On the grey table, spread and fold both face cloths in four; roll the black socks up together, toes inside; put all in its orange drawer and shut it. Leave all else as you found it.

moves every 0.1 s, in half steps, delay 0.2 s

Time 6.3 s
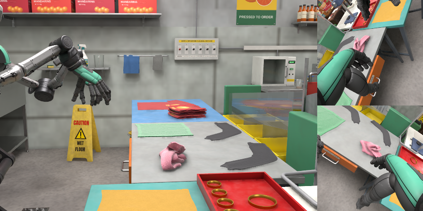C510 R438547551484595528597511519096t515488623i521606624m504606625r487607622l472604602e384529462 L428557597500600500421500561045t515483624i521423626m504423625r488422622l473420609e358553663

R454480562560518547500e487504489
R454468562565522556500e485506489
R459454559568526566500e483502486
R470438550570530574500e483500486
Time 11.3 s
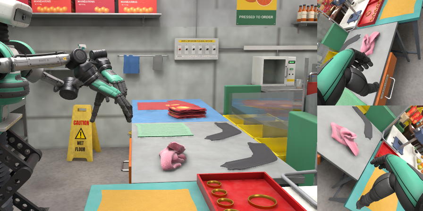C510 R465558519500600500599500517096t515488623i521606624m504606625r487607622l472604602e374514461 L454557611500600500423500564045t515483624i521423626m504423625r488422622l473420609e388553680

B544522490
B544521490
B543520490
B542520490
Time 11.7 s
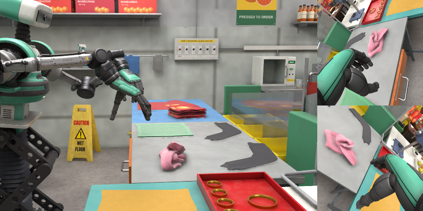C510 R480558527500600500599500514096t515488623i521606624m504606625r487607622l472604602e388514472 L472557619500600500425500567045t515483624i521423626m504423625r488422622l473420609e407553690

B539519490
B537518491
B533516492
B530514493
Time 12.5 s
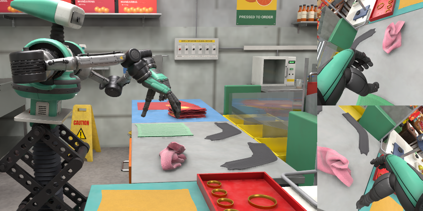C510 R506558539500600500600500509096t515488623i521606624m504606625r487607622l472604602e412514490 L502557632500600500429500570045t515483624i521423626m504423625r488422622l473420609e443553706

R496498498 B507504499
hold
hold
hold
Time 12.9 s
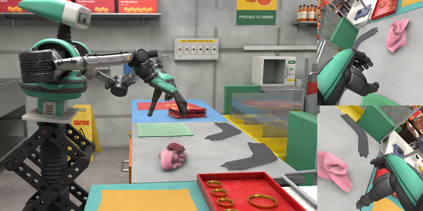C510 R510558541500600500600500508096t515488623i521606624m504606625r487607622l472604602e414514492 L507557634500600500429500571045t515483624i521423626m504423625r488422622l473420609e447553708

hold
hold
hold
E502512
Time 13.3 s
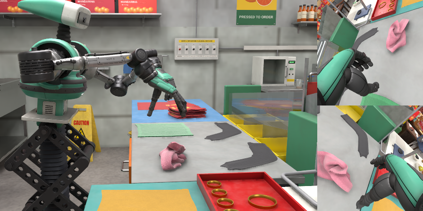C510 R509558541500600500600500508096t515488623i521606624m504606625r487607622l472604602e414514492 L506557634500600500429500571045t515483624i521423626m504423625r488422622l473420609e447553708

E508538
E515572
E521601
E523615
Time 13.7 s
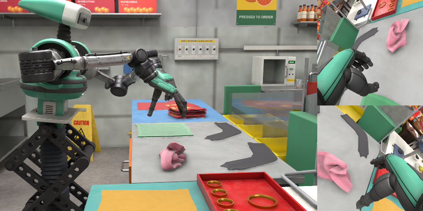C510 R509558541500600500600500508096t515488623i521606624m504606625r487607622l472604602e414514492 L506557634500600500429500571045t515483624i521423626m504423625r488422622l473420609e447553708

E521608
E516581
hold
hold
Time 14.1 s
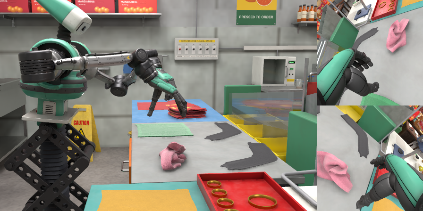C510 R510558541500600500600500508096t515488623i521606624m504606625r487607622l472604602e414514492 L506557634500600500429500571045t515483624i521423626m504423625r488422622l473420609e447553708

hold
hold
hold
hold
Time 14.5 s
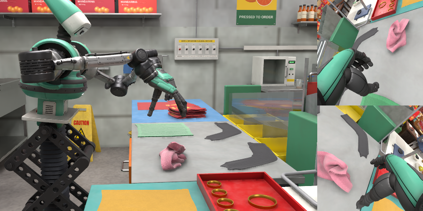C510 R509558541500600500600500508096t515488623i521606624m504606625r487607622l472604602e414514492 L506557634500600500429500571045t515483624i521423626m504423625r488422622l473420609e447553708

hold
R502510504502486494500t500505501i500495501m500495500r500495500l500497502
R503522510507470491500t500510501i500490501m500489500r500489500l500492504
R505534514511454485500t500511501i500488501m500488500r500488500l500491505
R507540517513444483500t500513500i500488500m500488500r500488500l501492504
R507542517516442481500t500512500i500489500m500488500r500488500l501493503
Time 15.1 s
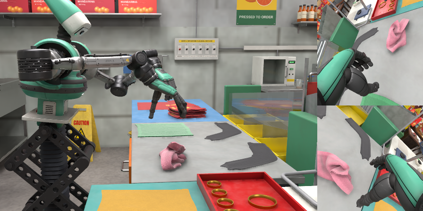C510 R510561543504600503597495523088t515495624i521598626m504599625r488599622l472599605e411512492 L506557634500600500429500571045t515483624i521423626m504423625r488422622l473420609e447553708

R508542519516444479500t500512500i500489500m500488500r500488500l501491502
R511542517516444479500t500513500i500489500m500488500r500488500l500488502
R511542517514444479500t500504500i500499500m500499500r500495500l500492500
R509538517514448481500t500499500i500499500m500499500r500499500l500499500
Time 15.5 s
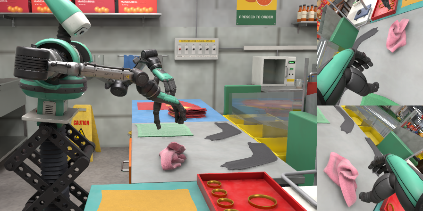C510 R512569547514597517579478558059t515509624i521584626m504584625r488584622l473588609e412514492 L506557634500600500429500571045t515483624i521423626m504423625r488422622l473420609e447553708

R507532517511454483500t500502500i500496500m500495500r500496500l500498500
R505524512509464487500i500495500m500495500l500495500
R505518508507472491500i500495500m500495500l500496500
R503510506504484494500t500502500m500499500l500497500
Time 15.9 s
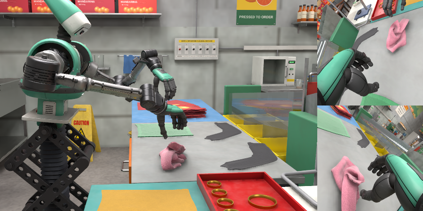C510 R514577551518593531551464578051t515513624i521579626m504579625r488579622l473582609e419522493 L506557634500600500429500571045t515483624i521423626m504423625r488422622l473420609e447553708

Rt501516498i500491499m500495499
Rt500502500i500499500m500499500
hold
hold
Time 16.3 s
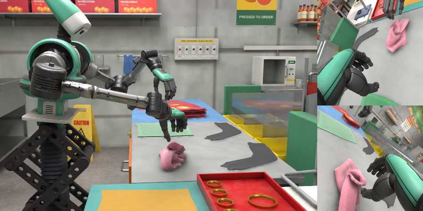C510 R515579552518592535542460582036t516523624i521572625m504575625r488576622l473578609e421525494 L507557634500600500429500571045t515483624i521423626m504423625r488422622l473420609e447553708

R502516504
R505534512
R508550519
R508552521498498500500
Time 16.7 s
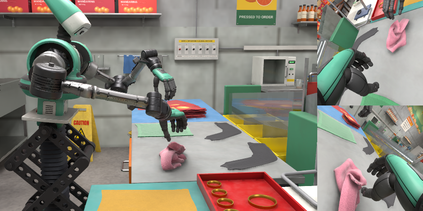C510 R515580552518592535542461582042t515518624i521575626m504575625r488576622l473578609e421525494 L506557634500600500429500571045t515483624i521423626m504423625r488422622l473420609e447553708

R509546517
R507534513
R503518506
R500506504
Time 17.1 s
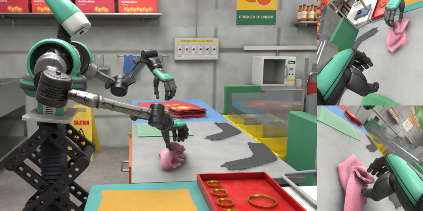C510 R517590556517592535541461582042t515518624i521575626m504575625r488576622l473578609e425532496 L507557634500600500429500571045t515483624i521423626m504423625r488422622l473420609e447553708

hold
hold
hold
Rt500505500i500494500m500495500r500495500l500496500
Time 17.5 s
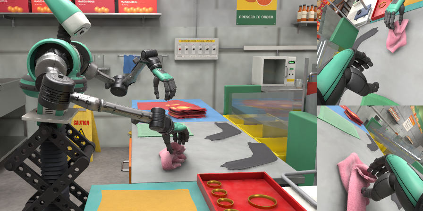C510 R518593557518592534541461582042t515518624i521575626m504575625r488576622l473578609e426533497 L506557634500600500429500571045t515483624i521423626m504423625r488422622l473420609e447553708

hold
Ri500494500m500495500r500495500l500496500
Rt500504500i500494500m500495500r500495500l500496500
Rt500504500i500494500m500495500r500495500l500496500
Rt500504500i500494500m500495500r500495500l500496500
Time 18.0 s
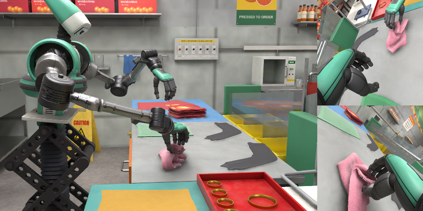C510 R518593557518592534541461582032t515523624i521569626m504570625r488571622l473574609e426533497 L506557634500600500429500571045t515483624i521423626m504423625r488422622l473420609e447553708

Rt500505500i500494500m500495500r500495500l500495500
Rt500505500i500494500m500495500r500495500l500495500
Rt500505500i500494500m500495500r500495500l500495500
Rt500505500i500494500m500495500r500495500l500495500
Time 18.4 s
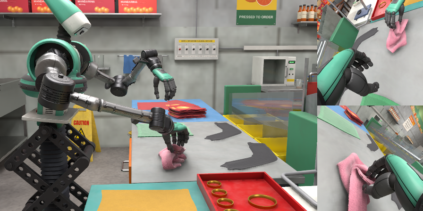C510 R518593557518592534541461582020t515527625i521561626m504564625r488564622l473568609e426533497 L506557634500600500429500571045t515483624i521423626m504423625r488422622l473420609e447553708

Rt500505500i500493500m500495500r500495500l500495500
Rt500505500i500493500m500495500r500495500l500494500
Rt500505500i500493499m500495500r500494500l500494500
Rt499505500i500493498m500495500r500494500l500494500
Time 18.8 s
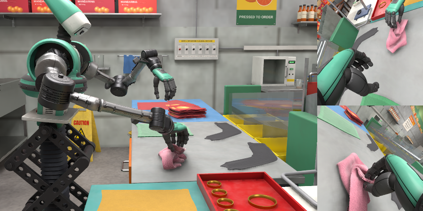C510 R518593557518592534541461582009t515532625i521555626m504558626r488559622l472563609e426533497 L506557634500600500429500571045t515483624i521423626m504423625r488422622l473420609e447553708

Rt499506500m500494500r500494500l500494500
Rt500508500m500494500r500494500l500494500
Rt500504499i499498499m500494499r500495500l500494500
Rt502519493i498490496m500495497
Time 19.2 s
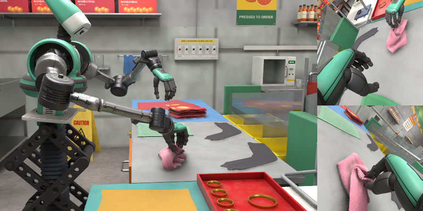C510 R518593557518592534541461582001t515535626i522550626m504552626r488551622l472554610e426533497 L506557634500600500429500571045t515483624i521423626m504423625r488422622l473420609e447553708

Rt504534485i497482492m501492495
Rt506545476i497477488m501489493
hold
hold
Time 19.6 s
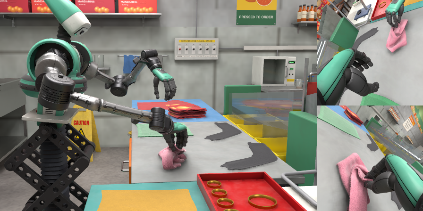C510 R518593557518592534541461582000t514537625i522548625m504550626r488547622l472549610e426533497 L506557634500600500429500571045t515483624i521423626m504423625r488422622l473420609e447553708

R504474502500506502500 L504504496492494503500t500503500i500498500m500498500r500498500l500498500
R510446505498514502500 L510508495481488506500t500505500i500495500m500496500r500495500l500495500
R515418507496520504500 L515512493471482512500m500496500
R517402509496524504500 L519514492465478513500
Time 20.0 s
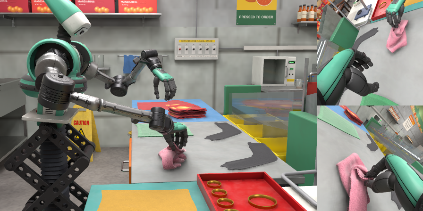C510 R518589557518592534544462581000t515538625i522549625m507550626r488547622l472549610e425531496 L507558633499600496428502569047t515484624i521422626m504422625r488422622l473419609e446554708

R517394509498526504500 L519518488463476513500
R519396510498526506500 L519520488463476513500
R523402512498528506500 L519518490463474513500
R527410514496530506500 L521518490463474513500
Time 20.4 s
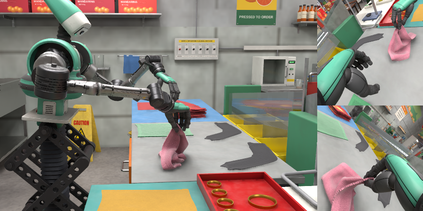C510 R521572558520594529556465575000t515539625i522549625m507550626r488547622l472549610e423525495 L510561630493596474419509557054t515487624i521419626m504419625r488418622l472415609e442560707

R529424516496532506500t506541477e522490506 L519520490463476513500
R529436516496536506500 L519520488463476513500
R531444517495538508500 L519520488463476513500
R533446519495538508500 L517520487463476515500
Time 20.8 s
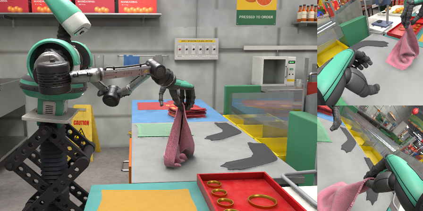C510 R527552561522595521574470560000t515539625i522549625m507551626r488547622l472549610e428522496 L515565627491583445408514536054t515488624i521418625m504418625r488418622l473415609e434569704

R535446517496538506500 L517522487461476515500
R535446517496538506500 L517522487461476513500
R535446519496536506500 L517522487463476513500
R533446519496536506500 L517520487465476513500
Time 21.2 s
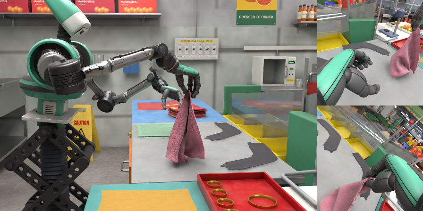C510 R533542564521597513587475542000t514539625i522549625m507551626r488547622l472549610e435522499 L518568623494566425402512518054t515488624i521418625m504418625r488418622l473415609e429575700

R529452516496532506500 L513518487469478511500
R525460514496528504500 L511516489473480510500
R519470512496520504500 L509512491479486508500
R513478509496514502500 L506508495484490505500
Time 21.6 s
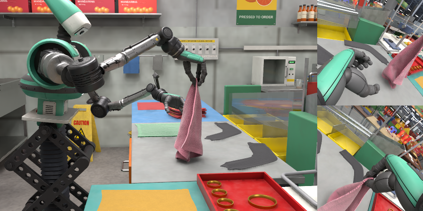C510 R540531568519598505597481517000t514539625i522549625m507551626r488547622l472549610e451520510 L522572620504543410400504498054t515488624i521418625m504418625r488418622l473415609e421582692

R506488504498508502500 L502504496
L500502498498498502500
hold
hold
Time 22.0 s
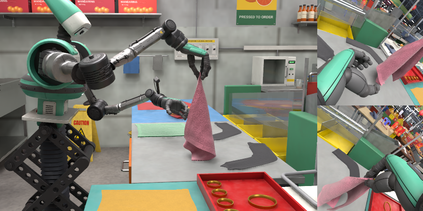C510 R543527569517599502598483508000t514539625i522549625m507551626r488547622l472549610e454519513 L524574618508534406400501491054t515488624i521418625m504418625r488418622l473415609e419583689

hold
hold
hold
hold
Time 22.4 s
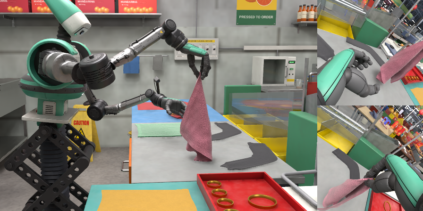C510 R543527569517599502598483508000t514539625i522549625m507551626r488547622l472549610e454519513 L524574618508534406400500491054t515488624i521418625m504418625r488418622l473415609e419583689

hold
hold
hold
R500498500
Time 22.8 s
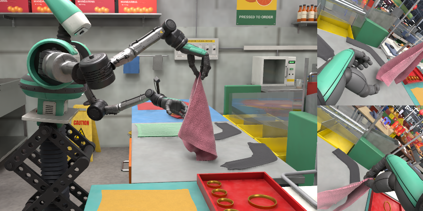C510 R543527569517599502598483509000t514539625i522549625m507551626r488547622l472549610e454519513 L524574618508534406400500491054t515488624i521418625m504418625r488418622l473415609e419583689

hold
hold
hold
hold
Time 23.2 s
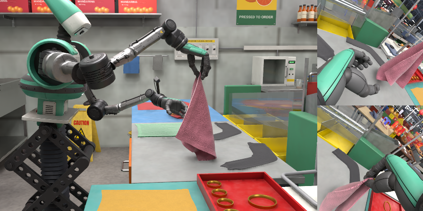C510 R543527569517599502598483509000t514539625i522549625m507551626r488547622l472549610e454519513 L524574618508534406400500491054t515488624i521418625m504418625r488418622l473415609e419583689

hold
hold
hold
hold
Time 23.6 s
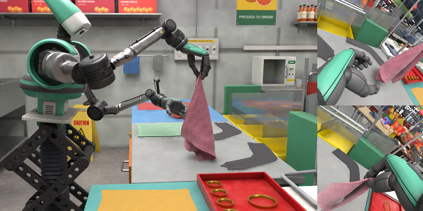C510 R543527569517599502598483509000t514539625i522549625m507551626r488547622l472549610e454519513 L524574618508534406400500491054t515488624i521418625m504418625r488418622l473415609e419583689

hold
hold
hold
hold
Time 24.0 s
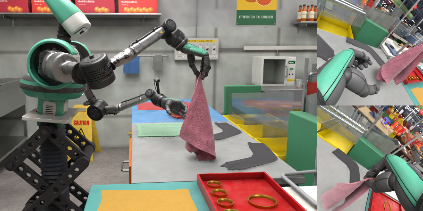C510 R543527569517599502598483509000t514539625i522549625m507551626r488547622l472549610e454519513 L524574618508534406400500491054t515488624i521418625m504418625r488418622l473415609e419583689

hold
hold
hold
hold
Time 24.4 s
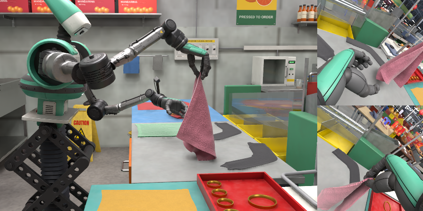C510 R543527569517599502598483509000t514539625i522549625m507551626r488547622l472549610e454519513 L524574618508534406400500491054t515488624i521418625m504418625r488418622l473415609e419583689

hold
hold
hold
hold
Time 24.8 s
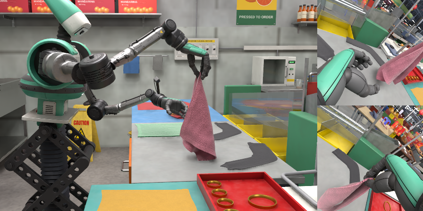C510 R543527569517599502598483509000t514539625i522549625m507551626r488547622l472549610e454519513 L524574618508534406400500491054t515488624i521418625m504418625r488418622l473415609e419583689

hold
hold
hold
hold
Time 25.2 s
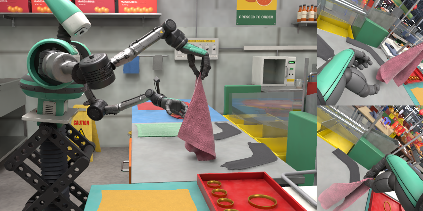C510 R543527569517599502598483509000t514539625i522549625m507551626r488547622l472549610e454519513 L524574618508534406400500491054t515488624i521418625m504418625r488418622l473415609e419583689

hold
hold
hold
hold
